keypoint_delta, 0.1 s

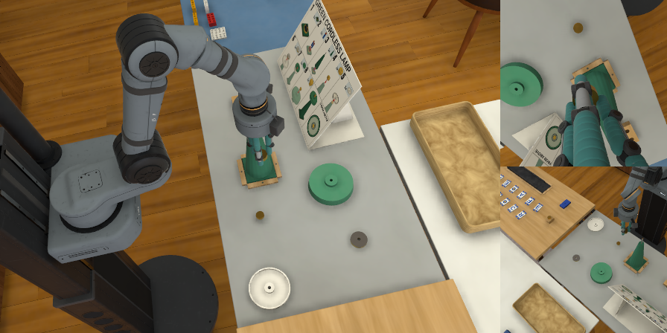R -66 982 646, 0 100 0, -91 0 -42, 30. Camera 1244, -8 85 52, 100 10 0

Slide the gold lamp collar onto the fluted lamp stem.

R493458534491500496508499504
